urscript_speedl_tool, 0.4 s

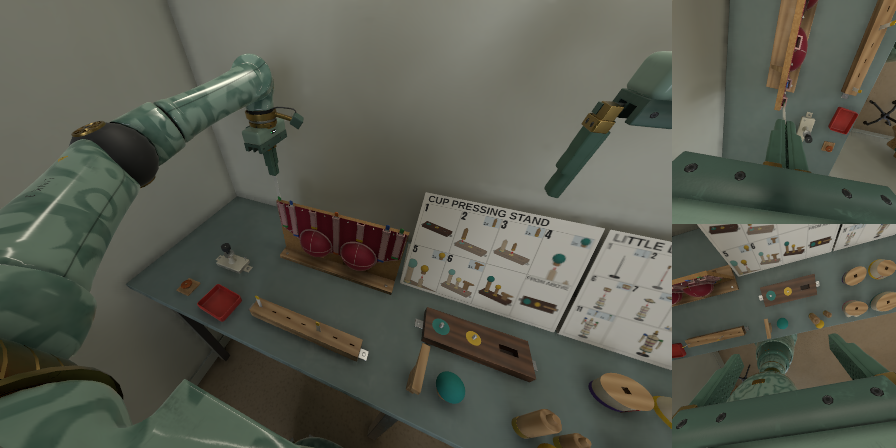R 310 139 199, 0 100 0, 93 0 -37, 110. L -170 299 553, 1 100 1, -38 1 -93, 1. Base. Head 22 42. Camera 638, 0 67 74, 100 0 0

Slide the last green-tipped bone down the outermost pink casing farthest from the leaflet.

speedl(in_tool([0.000, 0.000, 0.000, 0.00, 0.00, 0.00]), a=5) # right
rq_move(0) # right
speedl(in_tool([-0.004, -0.005, 0.025, 0.00, 0.00, 0.00]), a=5) # left
rq_move(255) # left
set_base([0.000, 0.000, 0.000])
set_head([0.00, 0.00])
